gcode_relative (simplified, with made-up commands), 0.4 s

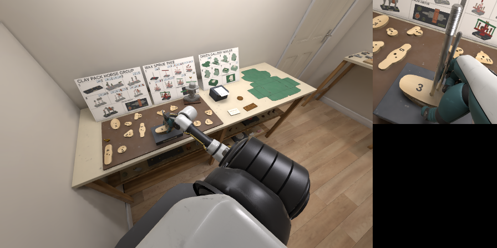R 480 -313 79, 15 44 -89, 94 -33 0, 33, tips 15 14 124, 15 81 125, 6 44 73, -10 40 64, -22 39 57. Base. Head -45 50. Camera 45 -59 694, 45 -45 -77, -71 -71 0

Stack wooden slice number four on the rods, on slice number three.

G91 G1 X-2.5 Y-16.2 Z14.3 A-0.3 B0.0 C0.8 S34.0
M100 (middle) 0.0 0.5 1.2
M100 (little) -0.2 0.0 1.2
